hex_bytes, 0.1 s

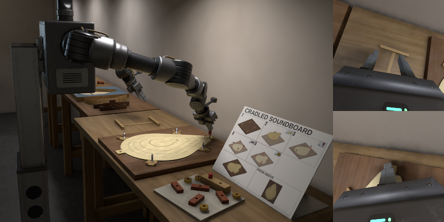R 244 511 1622, 39 79 47, 77 0 -64, 0. L -129 438 1957, 52 80 31, 51 0 -86, 56. Base. Camera 593, 1 26 97, 100 -4 0

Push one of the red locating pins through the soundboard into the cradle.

7DD802829800800800FFB8008008008008008007E9800800800
